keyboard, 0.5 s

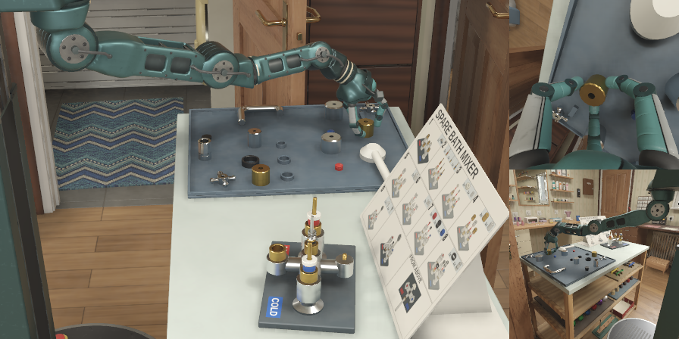R 274 921 1900, 28 95 12, -96 29 -4, 40, tips 0 -28 153, 25 14 152, -25 14 152. Base. Camera 956, 0 48 88, 100 1 0

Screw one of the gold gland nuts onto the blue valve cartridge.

> r8 x18 thumb 0 9 -3 index -9 -5 -3 middle 6 -3 -3
